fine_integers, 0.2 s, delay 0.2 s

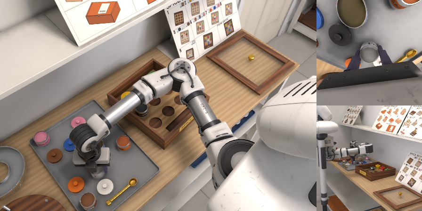R 621 210 31, 0 1 -100, -71 -71 0, 49. Base. Camera 205 351 967, 39 -42 -82, -73 -68 1
62068,21018,3078,-28957,12007,103,4871,0,0,0

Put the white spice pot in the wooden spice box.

62121,20663,5577,-28961,11986,81,3870,-3,-10,0
